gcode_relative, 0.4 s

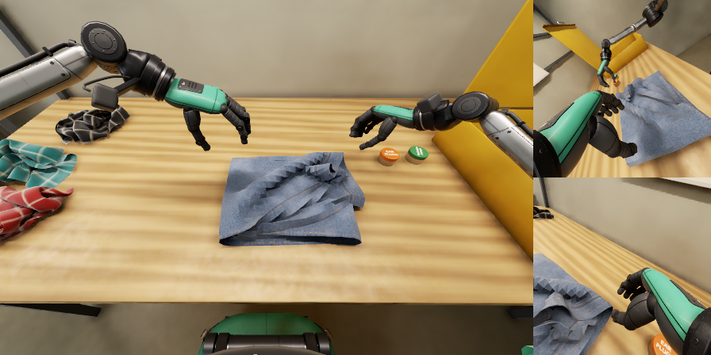R 571 -258 925, 3 42 -91, 94 29 17, 30, tips 15 24 124, 21 69 125, 4 70 125, -12 70 122, -28 72 109. L 471 90 1002, 2 -21 -98, -9 97 -21, 69, tips 15 -5 125, 21 -89 125, 4 -89 126, -13 -90 122, -27 -91 109. Base. Head 0 42. Camera 146 0 1272, 64 0 -77, 0 -100 0

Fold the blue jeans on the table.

T1 G91 G1 X-37.1 Y18.7 Z18.1 A-10.0 B-4.3 C-1.6 S31.5
T1 M100 (thumb) 0.7 -1.3 0.0
T1 M100 (index) 0.0 0.9 0.0
T1 M100 (ring) 0.0 0.9 0.0
T2 G91 G1 X0.0 Y0.0 Z0.0 A0.0 B0.0 C0.0 S69.7
